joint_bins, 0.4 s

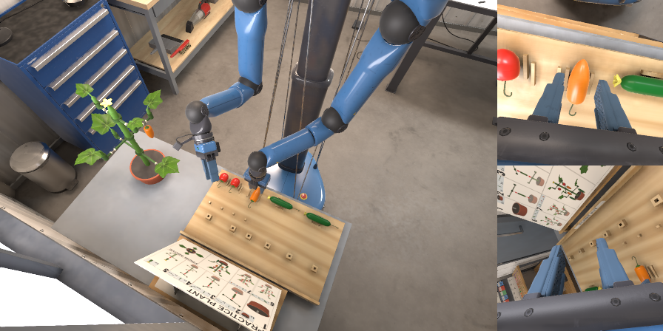R joints 15 -6 124 35 -84 -151, 504 -196 312, 61 43 -67, -34 -62 -71, 42. L joints -44 11 74 0 -84 38, 383 -73 70, 0 0 -100, 9 100 0, 41. Torso joints 825. Base. Camera 859 90 1158, -45 -19 -87, -36 93 -2

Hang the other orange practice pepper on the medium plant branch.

128 128 128 128 128 128 114 128 135 98 129 150 128 110 128 128 128 128
